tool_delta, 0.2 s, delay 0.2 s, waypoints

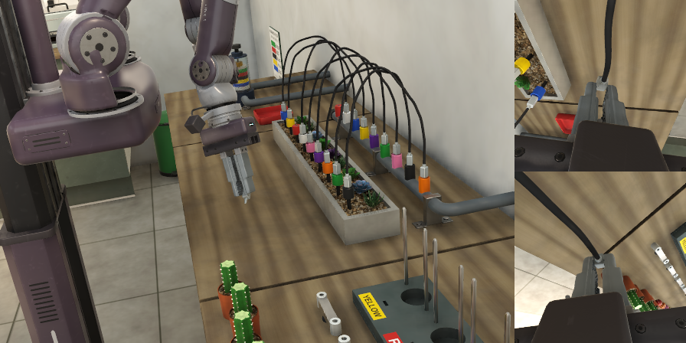R -79 449 1039, 15 93 -34, 92 -26 -30, 11. L -124 430 1535, 16 95 27, -98 13 12, 11. Base. Camera 589, -5 37 93, 99 12 0

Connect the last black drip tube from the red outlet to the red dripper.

R549499453497517512489 L443492487506518488489 B500500500
